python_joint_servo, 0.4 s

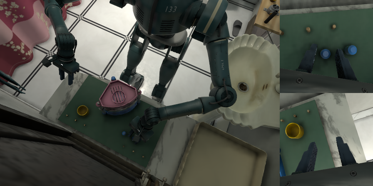R joints 64 60 -65 117 -124 83 58, 500 -269 154, 47 -4 -88, -9 -100 0, 40. L joints 65 37 -81 89 -129 58 39, 586 141 39, 49 -17 -86, -33 -94 0, 37. Torso joints 370. Base. Camera 655 178 899, -33 -13 -94, -45 89 3
right.servo_j([1.123, 1.042, -1.127, 2.036, -2.164, 1.449, 1.016])
right.gripper.move(0.040)
left.servo_j([1.140, 0.644, -1.422, 1.556, -2.244, 1.009, 0.681])
left.gripper.move(0.037)
torso.move(0.370)
base.move(0.000, 0.000, 0.000)

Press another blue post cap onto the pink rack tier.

left.servo_j([1.126, 0.641, -1.425, 1.544, -2.256, 0.992, 0.680])
